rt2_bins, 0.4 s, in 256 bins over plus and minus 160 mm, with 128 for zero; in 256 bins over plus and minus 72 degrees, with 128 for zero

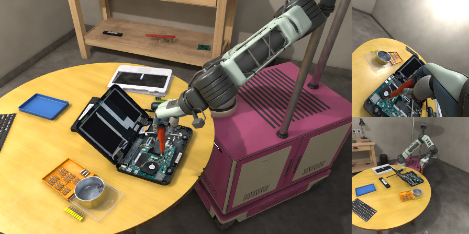R 694 313 953, 7 -10 -99, 76 -64 12, 6, tips 14 33 104, 16 62 108, 5 42 54, -8 32 49, -18 32 45. Camera 917 862 1523, -32 -68 -66, -91 42 0

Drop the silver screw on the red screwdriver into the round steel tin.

0 128 128 122 128 128 128 255 128 128 128 128 128 128 128 128 128 128 128 128 128 128 128
